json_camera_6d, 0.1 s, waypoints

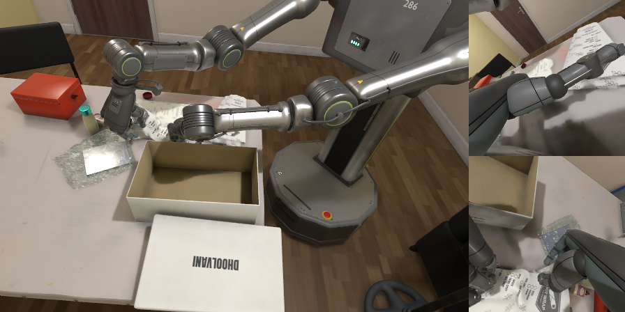R -304 -83 835, 6 24 97, -54 82 -17, 10, tips 18 36 148, 18 76 149, 8 52 88, -12 48 79, -26 46 71. L -139 -23 864, -11 66 75, 40 72 -57, 83, tips 146 -24 50, 25 -125 148, 5 -126 149, -15 -125 145, -32 -83 130. Camera 1367, 7 -67 -74
{"right": {"position": [-0.304, -0.083, 0.835], "rotation": [0.838, 0.517, -0.174, -0.542, 0.823, -0.168], "gripper": 0.010, "thumb": [0.018, 0.036, 0.148], "index": [0.018, 0.076, 0.149], "middle": [0.008, 0.052, 0.088], "ring": [-0.012, 0.048, 0.079], "little": [-0.026, 0.046, 0.071]}, "left": {"position": [-0.139, -0.023, 0.864], "rotation": [0.908, -0.236, 0.346, 0.403, 0.716, -0.570], "gripper": 0.083, "thumb": [0.146, -0.024, 0.050], "index": [0.025, -0.125, 0.148], "middle": [0.005, -0.126, 0.149], "ring": [-0.015, -0.125, 0.145], "little": [-0.032, -0.083, 0.130]}}

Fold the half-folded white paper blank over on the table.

{"right": {"position": [-0.301, -0.115, 0.801], "rotation": [0.822, 0.531, -0.207, -0.569, 0.779, -0.263], "gripper": 0.011, "thumb": [0.018, 0.035, 0.148], "index": [0.018, 0.076, 0.149], "middle": [0.008, 0.052, 0.088], "ring": [-0.012, 0.048, 0.077], "little": [-0.025, 0.046, 0.070]}, "left": {"position": [-0.138, -0.023, 0.866], "rotation": [0.908, -0.233, 0.349, 0.402, 0.718, -0.568], "gripper": 0.083, "thumb": [0.146, -0.024, 0.050], "index": [0.025, -0.124, 0.148], "middle": [0.005, -0.124, 0.149], "ring": [-0.015, -0.125, 0.145], "little": [-0.030, -0.083, 0.129]}}
